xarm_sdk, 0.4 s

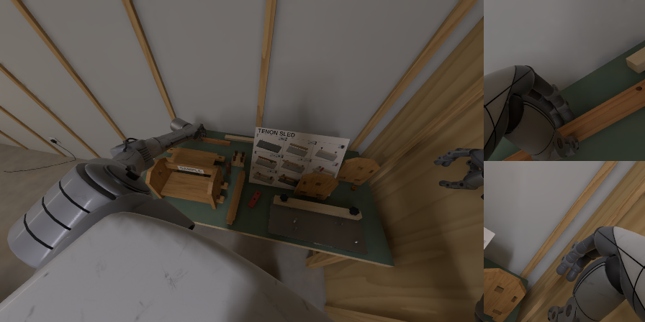R 652 -298 1203, 39 10 -91, 88 24 40, 43, tips 14 21 134, 26 81 135, 7 81 135, -11 43 71. L 631 684 851, 13 -6 -99, -93 -36 -10, 21, tips 15 -32 134, 24 -69 135, 6 -69 135, -11 -68 131. Base. Head 33 51. Camera 119 43 1583, 52 34 -78, 55 -84 0
right.set_servo_cartesian([651.5, -298.2, 1202.6, 156.1, 0.2, 105.4])
right.set_gripper_position(355)
right.move_thumb(13.8, 21.2, 133.8)
right.move_index(25.8, 80.8, 135.5)
right.move_middle(7.0, 80.6, 135.1)
right.move_ring(-11.0, 43.5, 71.2)
left.set_servo_cartesian([631.4, 684.4, 850.9, -174.0, -5.8, -69.4])
left.set_gripper_position(173)
left.move_thumb(15.5, -31.8, 134.0)
left.move_index(24.5, -69.4, 135.2)
left.move_middle(6.3, -68.8, 135.0)
left.move_ring(-10.9, -68.4, 131.4)
base.move(0.0, 0.0, 0.0)
head.move(33.1, 51.3)

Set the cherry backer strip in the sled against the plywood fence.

right.set_servo_cartesian([651.4, -298.4, 1202.7, 156.1, 0.1, 105.4])
right.set_gripper_position(354)
right.move_thumb(13.7, 20.8, 134.6)
right.move_index(25.9, 81.1, 135.5)
right.move_middle(6.9, 80.8, 135.4)
right.move_ring(-11.0, 43.5, 70.7)
left.set_servo_cartesian([631.5, 684.4, 850.9, -174.0, -5.8, -69.4])
left.set_gripper_position(91)
left.move_thumb(16.6, -35.8, 134.0)
left.move_index(24.5, -63.5, 135.2)
left.move_middle(6.3, -62.8, 135.0)
left.move_ring(-10.9, -60.7, 131.4)
